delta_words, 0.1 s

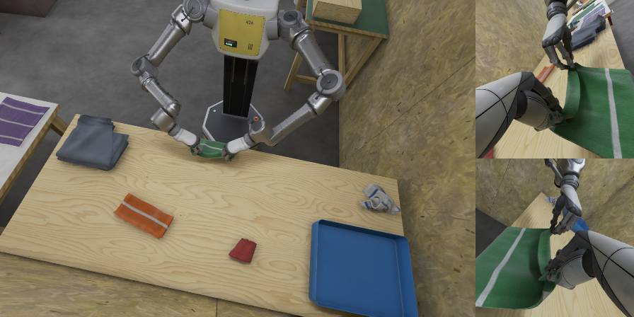R -137 1020 518, 16 98 -13, 91 -19 -36, 0, tips 18 45 134, 27 57 137, 6 59 133, -12 52 132. L 31 1020 492, -19 98 -8, 91 21 37, 0, tips 18 -45 134, 24 -61 135, 10 -60 137, -11 -53 131. Base. Camera 1150, 7 90 42, 100 -8 0

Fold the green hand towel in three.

R left 6 down 16 near 32 tipnear 3t506544473i490470484m500492496r500500500 L left 5 down 16 near 32 tipnear 3t506457474i497523489m496517491r500500500 B500500500
